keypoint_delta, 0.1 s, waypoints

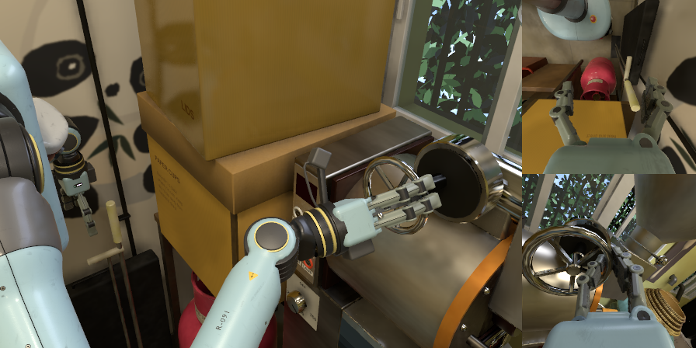R 225 403 551, 92 -14 36, 21 -60 -77, 10. L -415 747 908, 0 100 0, -58 0 81, 104. Camera 1650, 0 56 83, 100 0 0

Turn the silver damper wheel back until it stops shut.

R494499501496508514503489491 L498500501503500500503499500
